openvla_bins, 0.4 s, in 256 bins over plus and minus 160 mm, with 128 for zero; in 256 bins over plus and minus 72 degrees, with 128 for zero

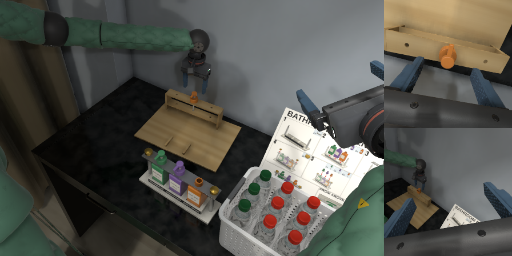R 239 -72 466, -4 -54 84, 91 -36 -19, 110. L 11 -169 1197, -5 71 71, -88 -37 31, 76. Base. Camera 896, 5 -71 -71

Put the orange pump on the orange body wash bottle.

128 128 128 128 128 128 255 127 153 154 128 128 128 120 128 128 128
